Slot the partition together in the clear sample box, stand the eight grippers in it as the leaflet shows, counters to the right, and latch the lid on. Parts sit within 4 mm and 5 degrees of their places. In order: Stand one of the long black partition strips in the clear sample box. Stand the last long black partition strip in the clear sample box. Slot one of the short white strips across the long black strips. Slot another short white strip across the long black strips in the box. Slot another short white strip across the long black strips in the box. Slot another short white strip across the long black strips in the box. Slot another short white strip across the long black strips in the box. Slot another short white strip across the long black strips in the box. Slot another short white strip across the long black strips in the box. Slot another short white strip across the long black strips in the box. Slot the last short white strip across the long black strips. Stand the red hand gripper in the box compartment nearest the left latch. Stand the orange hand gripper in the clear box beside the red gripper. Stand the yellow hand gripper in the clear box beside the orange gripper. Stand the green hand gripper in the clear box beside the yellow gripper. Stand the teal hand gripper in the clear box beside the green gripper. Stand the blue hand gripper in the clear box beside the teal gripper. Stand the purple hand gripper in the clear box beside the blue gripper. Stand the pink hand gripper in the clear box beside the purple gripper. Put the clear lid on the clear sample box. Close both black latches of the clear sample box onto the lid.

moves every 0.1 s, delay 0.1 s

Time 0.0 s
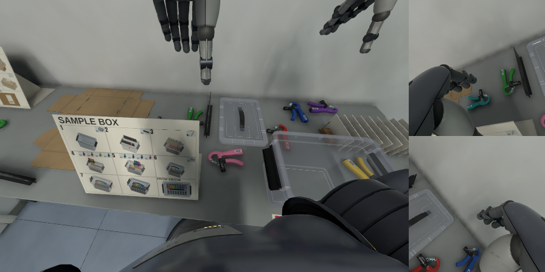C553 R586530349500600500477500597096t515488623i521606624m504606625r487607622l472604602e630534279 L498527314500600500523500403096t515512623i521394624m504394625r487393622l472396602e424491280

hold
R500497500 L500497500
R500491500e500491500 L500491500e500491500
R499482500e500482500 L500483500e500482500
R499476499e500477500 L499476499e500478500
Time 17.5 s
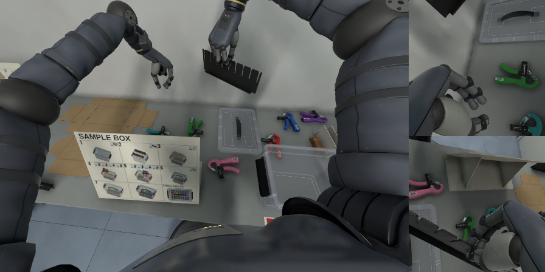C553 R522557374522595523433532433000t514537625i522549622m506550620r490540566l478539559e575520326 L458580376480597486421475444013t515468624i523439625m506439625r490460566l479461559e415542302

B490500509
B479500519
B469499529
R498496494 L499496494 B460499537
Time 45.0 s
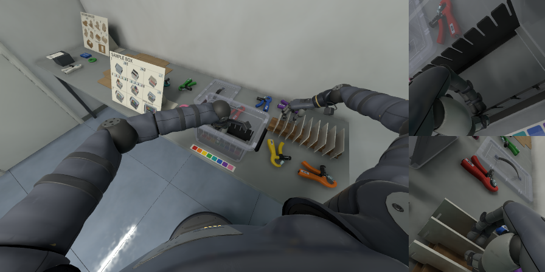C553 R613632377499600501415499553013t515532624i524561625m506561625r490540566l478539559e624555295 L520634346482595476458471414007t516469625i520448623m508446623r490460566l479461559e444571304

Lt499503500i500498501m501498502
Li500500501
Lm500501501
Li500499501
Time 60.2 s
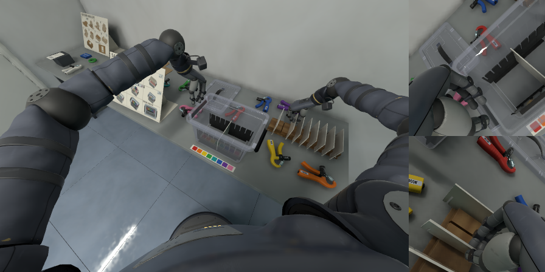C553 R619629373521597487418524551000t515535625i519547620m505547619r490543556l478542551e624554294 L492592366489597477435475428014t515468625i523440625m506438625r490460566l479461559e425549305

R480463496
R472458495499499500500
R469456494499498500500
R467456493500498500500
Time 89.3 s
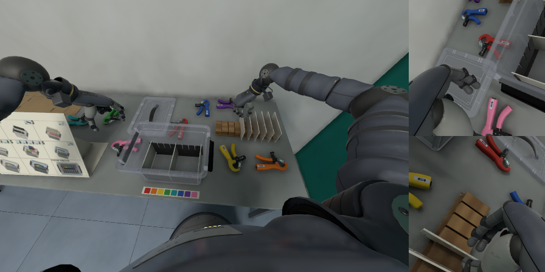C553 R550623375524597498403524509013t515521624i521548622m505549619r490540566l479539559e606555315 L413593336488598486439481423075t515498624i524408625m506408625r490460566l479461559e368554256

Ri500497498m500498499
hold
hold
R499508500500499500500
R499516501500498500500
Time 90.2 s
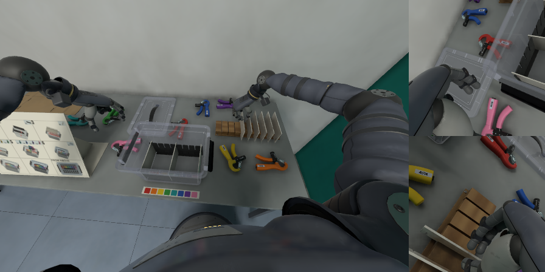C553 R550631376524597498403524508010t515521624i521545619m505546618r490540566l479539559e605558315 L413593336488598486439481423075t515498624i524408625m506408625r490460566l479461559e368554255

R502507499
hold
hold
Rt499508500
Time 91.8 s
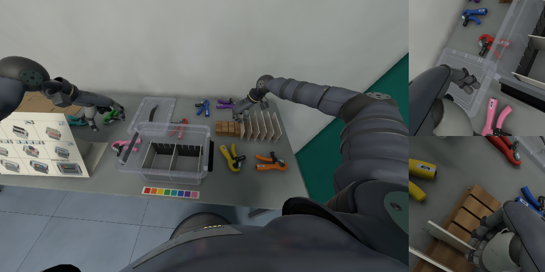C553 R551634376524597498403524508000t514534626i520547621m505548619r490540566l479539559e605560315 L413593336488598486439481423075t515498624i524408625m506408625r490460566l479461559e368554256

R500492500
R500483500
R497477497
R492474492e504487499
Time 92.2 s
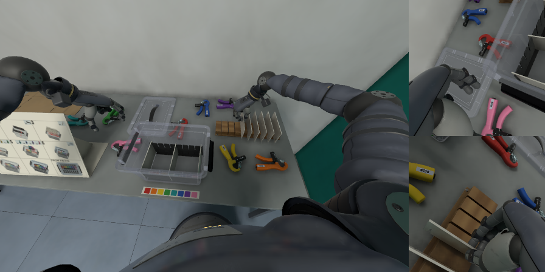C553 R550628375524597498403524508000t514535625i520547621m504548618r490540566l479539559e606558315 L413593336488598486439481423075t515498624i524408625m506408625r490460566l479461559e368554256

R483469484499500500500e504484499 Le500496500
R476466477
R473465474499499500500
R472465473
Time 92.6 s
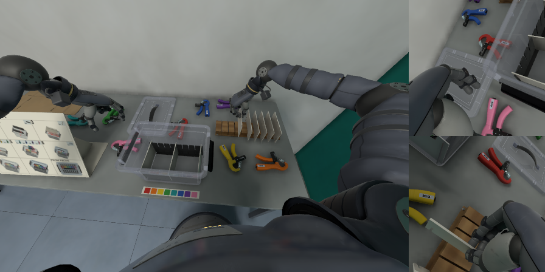C553 R543616368524597497403524507000t514535625i520548621m504547618r490540566l479539559e608552314 L413592336488598486439481423075t515498624i524408625m506408625r490460566l479461559e368553255

R470464473498499500500
R469464473
R469464474e493483505
R469465475e490483507
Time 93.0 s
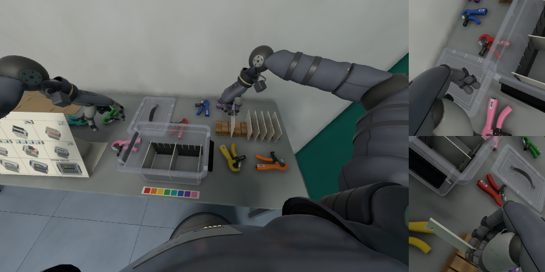C553 R528598355524597496403525506000t515535625i520548621m504547618r490540566l479539559e606545315 L413592336488598486439481423075t515498624i524408625m506408625r490460566l479461559e368553255

R467466475e486482509
R466467475
R465471473500501501500
R463475470
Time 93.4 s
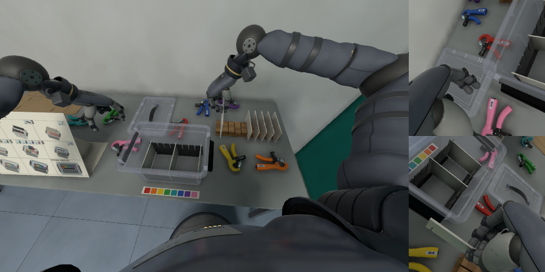C553 R513584344524597496403524506000t515535625i520548621m504547618r490540566l479539559e599537319 L413592336488598486439481423075t515498624i524408625m506408625r490460566l479461559e368553255

R463481467501501501500
R462487465
R462494463501501501500e472486511
R463502464e471486510
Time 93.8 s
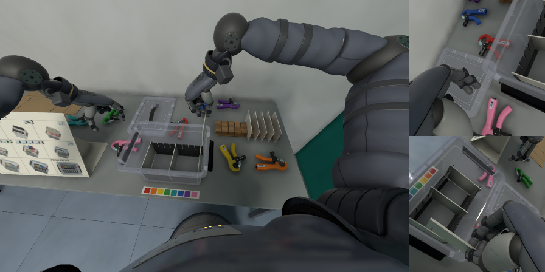C553 R496578328523597498403523508000t515535625i520548621m504548618r490540566l479539559e588531325 L413592336488598486439481423075t515498624i524408625m506408625r490460566l479461559e368553256

R470517470
R479531479
R490539489
R498541497
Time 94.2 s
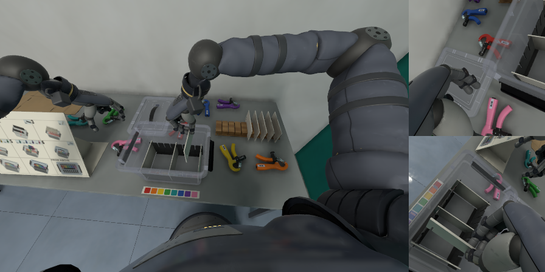C553 R487589319523597498403523508000t515535625i520548621m504548618r490540566l479539559e579533329 L413592336488598486439482423075t515498624i524408625m506408625r490460566l479461559e368553256

R500541500
R500538500e498517503
R500530500
R500521500
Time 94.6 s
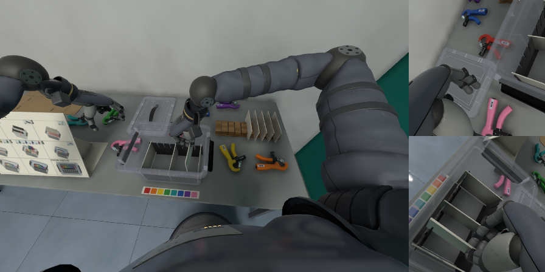C553 R486604319523597497403523508000t515535625i520548621m504548618r490540566l479539559e577540330 L413592336488598486439481423075t515498624i524408625m506408625r490460566l479461559e368553255

R501511500
hold
hold
hold
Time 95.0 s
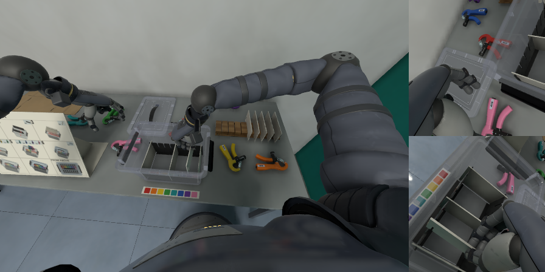C553 R486608319523597498403523508000t516535625i520548621m504548618r490540566l479539559e577543330 L413592336488598486439481423075t515498624i524408625m506408625r490460566l479461559e368553255

R499502500499498499500
R499506501497495499500
R500510501497495499500
R501511501498497499500
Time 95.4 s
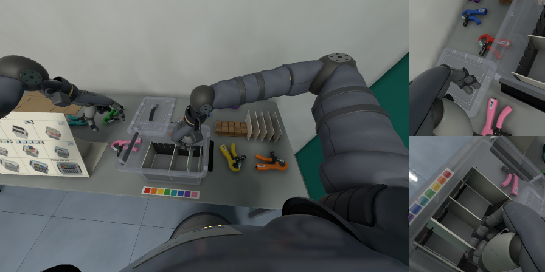C553 R486611319524597496403524502000t516535625i520548621m504548618r490540566l479539559e577545330 L413592336488598486439481423075t515498624i524408625m506408625r490460566l479461559e368553255

R501513500
R500515499499499499500
R500516500
R500517501
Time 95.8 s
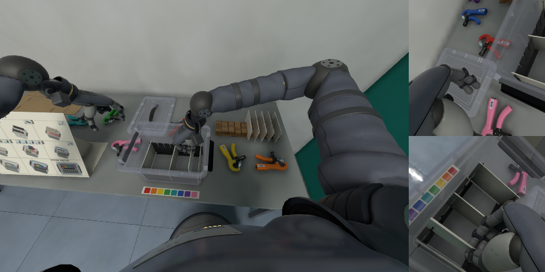C553 R487617319525597495403525500000t516535625i520548621m504548618r490540566l479539559e575548331 L413592336488598486439481423075t515498624i524408625m506408625r490460566l479461559e368553256

R500518500
R500518499e497506501
R500517500
R499516501
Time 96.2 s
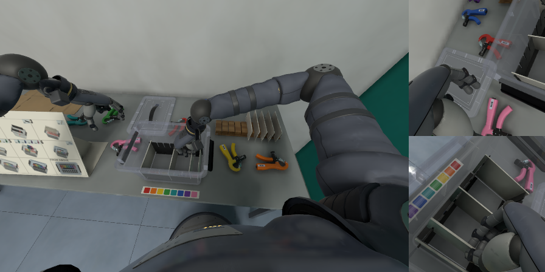C553 R486623319525597495403525500000t516535625i520548621m504548618r490540566l479539559e574550331 L413591336488598486439481423075t515498624i524408625m506408625r490460566l479461559e368552256

R498517500
R498517500
R499514500
R500511499
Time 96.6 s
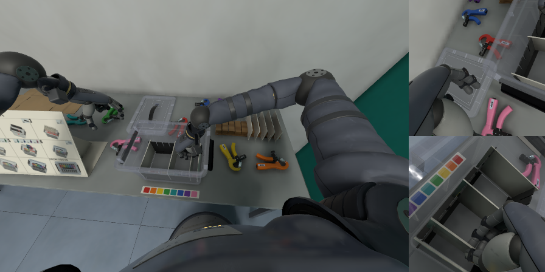C553 R486630319525597495403525500000t516535625i520548621m504548618r490540566l479539559e573554331 L413591336488598486439482423075t515498624i524408625m506408625r490460566l479461559e368552256

R500507499
hold
hold
Rt500495500i500502502m500504503
Rt500497499i500503502m499505504
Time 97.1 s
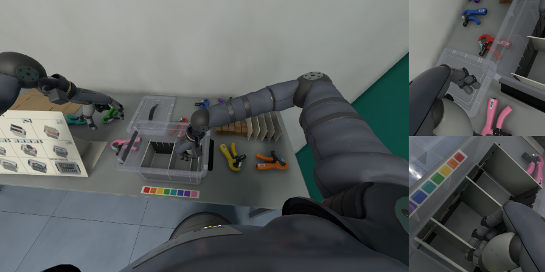C553 R486632319525597495403525500000t516535625i520548621m504547618r490540566l479539559e573555331 L413591336488598486439482423075t515498624i524408625m506408625r490460566l479461559e368552256

Ri500503502m499506504
Rt500497499i500504502
Rt499495500m500500501
Rt499496500i500501501
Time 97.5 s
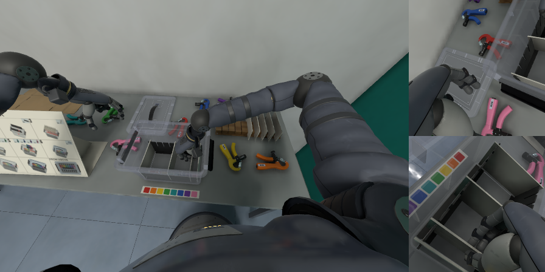C553 R486632319525597495403525500007t516531624i520552623m503553622r490540566l479539559e573556331 L413591336488598486439481423075t515498624i524408625m506408625r490460566l479461559e368552256

Rt499499500
Rt500501500i501499500
Rm500500501
Rt500501500
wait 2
R500491500 Le500494500
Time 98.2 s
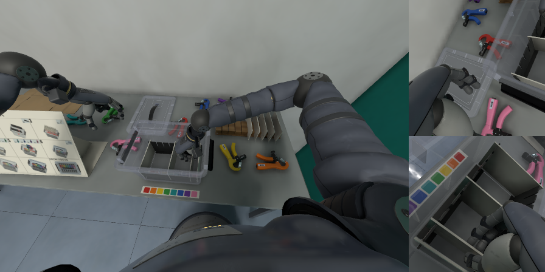C553 R486632319525597495403525500008t515530624i521552624m504552624r490540566l479539559e573556331 L413591336488598486439481423075t515498624i524408625m506408625r490460566l479461559e368552256

R500481500
R500470500
R501462500
R502454503e507473498 Le500500499
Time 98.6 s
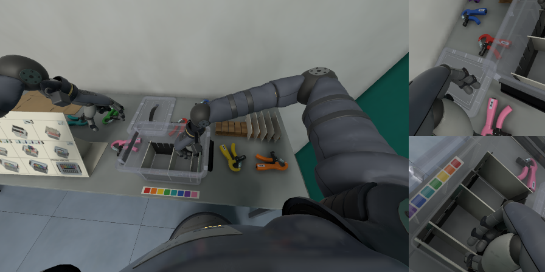C553 R486624319525597495403525500008t515530624i521552624m504552624r490540566l479539559e574552331 L413592336488598486439481423075t515498624i524408625m506408625r490460566l479461559e368552256

R507451506e511470496
R516455515500501499500
R526462524
R534471531500501499500
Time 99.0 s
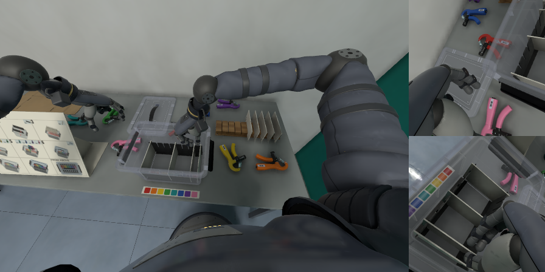C553 R491604324526596495403526501008t515530624i521552624m504552624r490540566l479539559e579541330 L413592336488598486439482423075t515498624i524408625m506408625r490460566l479461559e368553256

R538481534
R540490536500501499500
R542499536e527504486
R542508534500501499500e525506486
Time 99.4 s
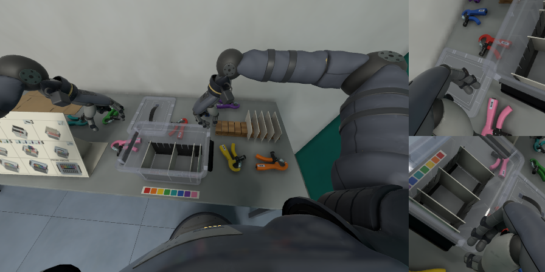C553 R508597339526596495404526503008t515530624i521552624m504552624r490540566l479539559e593540323 L413592336488598486439482423075t515498624i524408625m506408625r490460566l479461559e368553256

R541515533501501499500e522509487
R541520532502501500500e520511487
R541523530e516511489
R541524529501501500500e515512489
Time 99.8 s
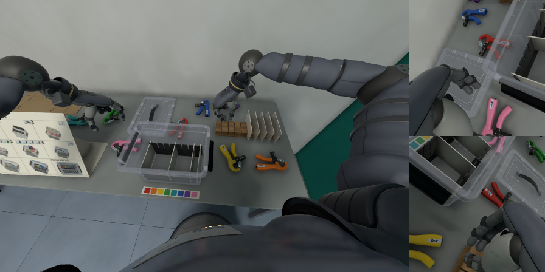C553 R526604353526596496404526504008t515530624i521552624m504552624r490540566l479539559e603544317 L413592336488598486439481423075t515498624i524408625m506408625r490460566l479461559e368553255

R540524528502502501500e513512490
R541524527502502501500e512510490
R542522527502501501500e509508492
R541520526502501501500
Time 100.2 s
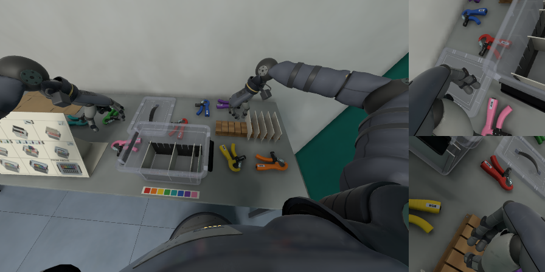C553 R544615365525597497403525507008t515530624i521552624m504552624r490540566l479539559e609549313 L413592336488598486439481423075t515498624i524408625m506408625r490460566l479461559e368553255

R538519523
R529514517
R519509511501500500500
R509504505
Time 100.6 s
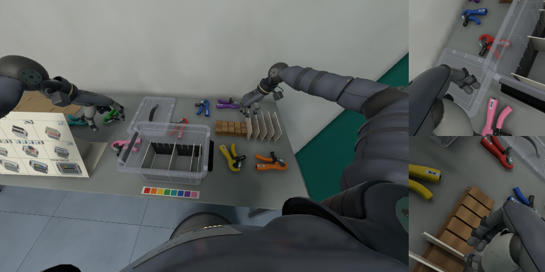C553 R559622375524597498403524508008t515530624i521552624m504552624r490540566l479539559e611553311 L413592336488598486439481423075t515498624i524408625m506408625r490460566l479461559e368553255

hold
hold
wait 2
Rt500491500i500496498m501496497
hold
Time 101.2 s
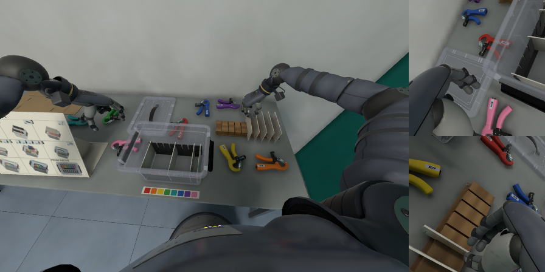C553 R560622375524597498403524508008t515530624i521552624m504552624r490540566l479539559e611553311 L413592336488598486439481423075t515498624i524408625m506408625r490460566l479461559e368553255

hold
Ri500498498m500498498
hold
Ri499498498m500499498
Ri499498499m500499498
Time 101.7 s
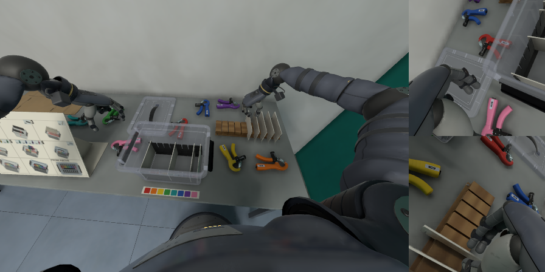C553 R560622375524597498403524508011t515521624i520547620m505547619r490540566l479539559e611553311 L413592336488598486439481423075t515498624i524408625m506408625r490460566l479461559e368553255

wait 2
R498508500
R496516500
R497520500499500499500
R499520500
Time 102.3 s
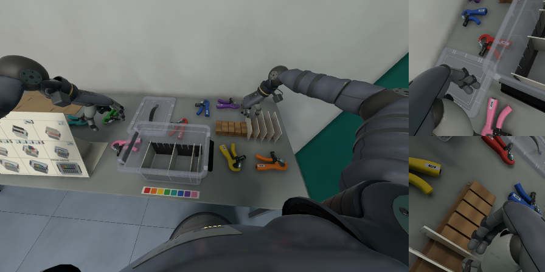C553 R559626375524597498403524508010t515521624i520545620m504546618r490540566l479539559e610554312 L413592336488598486439481423075t515498624i524408625m506408625r490460566l479461559e368553256

R501518499
R503514499
R503508500
hold
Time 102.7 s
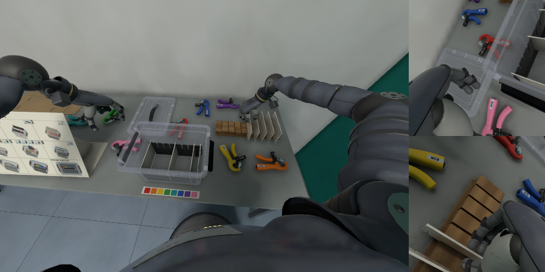C553 R559633375525597497403525508010t515521624i520545620m504546618r490540566l479539559e609558312 L413592336488598486439481423075t515498624i524408625m506408625r490460566l479461559e368553255

hold
hold
Rt497503502
hold
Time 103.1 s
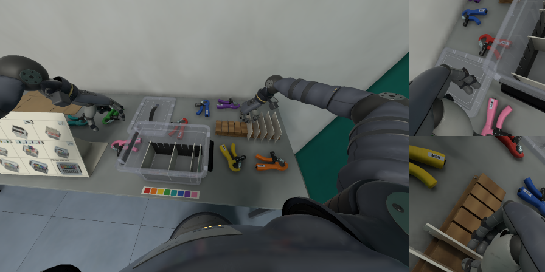C553 R560634375525597498403525508010t515521624i520545620m504546618r490540566l479539559e609558312 L413592336488598486439481423075t515498624i524408625m506408625r490460566l479461559e368553255

hold
Rt501508500
Rt502510499
Rt502511499
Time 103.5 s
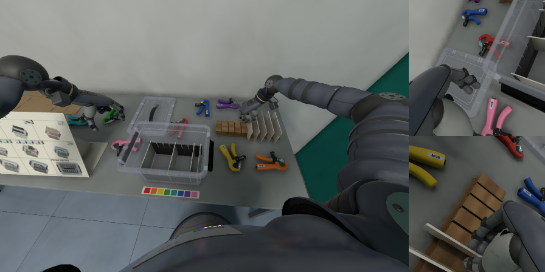C553 R560634375525597498403525508005t513526626i520545620m504546618r490540566l479539559e609558312 L413592336488598486439481423075t515498624i524408625m506408625r490460566l479461559e368553255

Rt502510499
Rt502510498
Rt502511498i500498498
Rt502513497i500497498m500498500
